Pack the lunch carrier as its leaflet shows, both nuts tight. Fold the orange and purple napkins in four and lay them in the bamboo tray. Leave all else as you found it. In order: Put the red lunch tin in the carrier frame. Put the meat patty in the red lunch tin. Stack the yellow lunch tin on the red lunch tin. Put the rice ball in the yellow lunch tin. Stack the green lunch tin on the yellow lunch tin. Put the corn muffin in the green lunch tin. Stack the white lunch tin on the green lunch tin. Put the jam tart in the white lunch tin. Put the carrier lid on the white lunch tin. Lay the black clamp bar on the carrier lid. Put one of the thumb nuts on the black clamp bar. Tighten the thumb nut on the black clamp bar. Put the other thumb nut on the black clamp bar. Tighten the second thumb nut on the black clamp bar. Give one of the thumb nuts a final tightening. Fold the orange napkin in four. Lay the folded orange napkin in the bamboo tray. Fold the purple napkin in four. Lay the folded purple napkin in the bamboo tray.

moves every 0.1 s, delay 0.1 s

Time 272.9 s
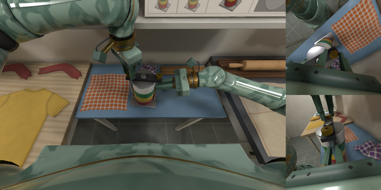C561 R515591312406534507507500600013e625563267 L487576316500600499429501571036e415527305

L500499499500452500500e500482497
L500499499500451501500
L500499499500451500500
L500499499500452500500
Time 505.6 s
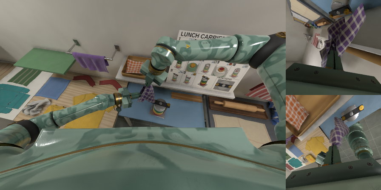C561 R506606323477597507581523446002e590545310 L500626321589528536461509592002e393592262

L500500499
hold
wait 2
L498498500500502502500
R500500499 L496497501500504505500
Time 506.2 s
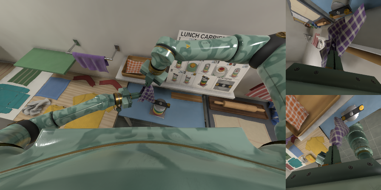C561 R506606323477597507581523446002e590545310 L500625321589528536461509592002e393592262

R500501499 L494496502499505508500
L492495502499507510500
L491495502500508511500
R501501499 L491495502500508511500
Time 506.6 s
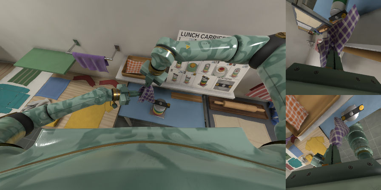C561 R506606323477597507581523446002e590545310 L497623322588540527469505595002e390586267

L491494502500508511500
L491493502499508510500
R500500500 L492493501499507510500
R500501499 L493493501500506510500
